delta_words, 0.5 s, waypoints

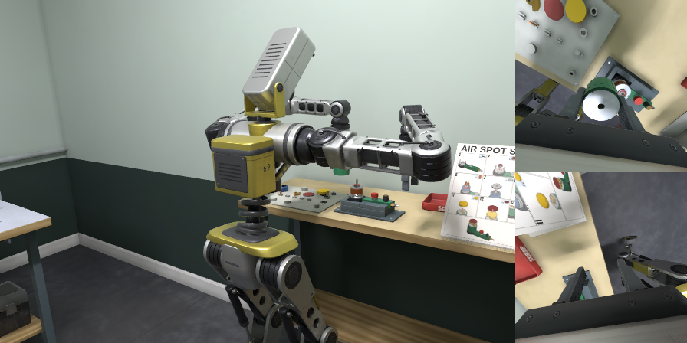R 444 378 1289, 0 100 0, -65 0 -76, 58. L 285 374 1565, 0 100 0, 95 0 -32, 57. Base. Camera 536, -1 23 97, 100 6 0

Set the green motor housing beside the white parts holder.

R right 0 L left 54 down 26 away 31 cw 54 close 9 B500500500
